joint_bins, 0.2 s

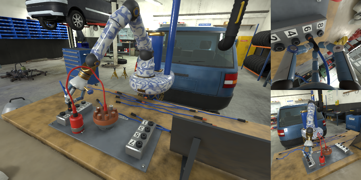R joints 1 40 -23 110 -6 0 26, 585 -237 111, 44 -37 -82, 68 -46 58, 18, tips 0 -17 146, 16 7 145, -16 6 146. Torso joints 585. Base. Camera 965 318 432, -84 -37 -39, -42 91 3

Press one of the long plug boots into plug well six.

128 128 128 128 128 128 128 28 128 126 128 128 129 128 128 129 128 128 128 128 128
